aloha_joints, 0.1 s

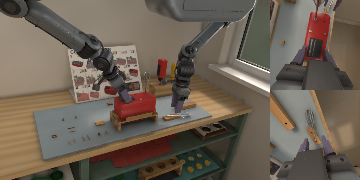R joints 54 34 -125 110 -36 -44 -106, 187 -145 78, 1 7 -100, -98 22 0, 46. L joints 56 55 -119 121 -18 -23 40, 228 122 164, 2 -50 -87, -100 -5 0, 60. Torso joints 778. Base. Camera -599 491 642, 80 -41 -44, -42 -91 7
[0.972, 0.959, -2.071, 2.104, -0.309, -0.396, 0.698, 0.64, 0.938, 0.594, -2.187, 1.917, -0.632, -0.773, -1.851, 0.49, 0.778, 0.000, 0.000, 0.000]

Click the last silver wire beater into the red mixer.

[0.968, 0.954, -2.071, 2.098, -0.304, -0.394, 0.695, 0.64, 0.937, 0.593, -2.188, 1.910, -0.627, -0.769, -1.856, 0.26, 0.778, 0.000, 0.000, 0.000]
